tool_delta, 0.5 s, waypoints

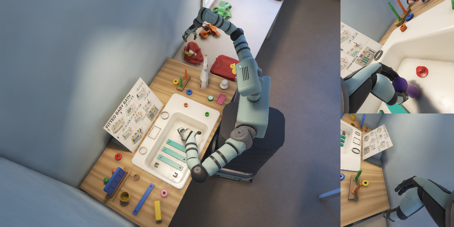R 46 1204 1214, 0 100 0, -98 0 -19, 50, tips 12 8 105, 18 71 106, 3 71 105. L -27 1524 632, 1 100 -1, 58 -2 -82, 34, tips 12 -17 104, 17 -63 105, 3 -63 105. Base. Camera 1597, -7 88 47, 100 8 0

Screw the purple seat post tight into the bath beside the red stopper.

R500500500500500500500t500500500i500501500m500500500 L500500500501499582485t502480495i500515497m501507498 B500500500
